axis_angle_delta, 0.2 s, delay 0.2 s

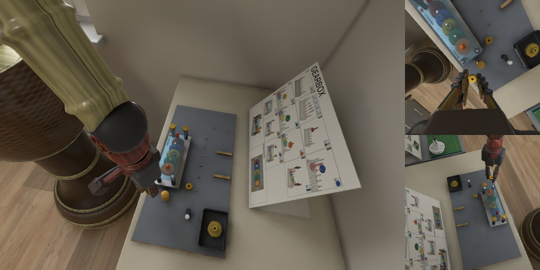R 536 -252 90, 0 0 -100, 78 -62 0, 20. Base. Camera 661 -419 606, 0 57 -82, 99 8 6

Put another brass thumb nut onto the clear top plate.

position: 0.7 2.8 4.1; rotation: 0.01 0.01 1.00 46.7; gripper: 1.4
base: 0.0 0.0 0.0
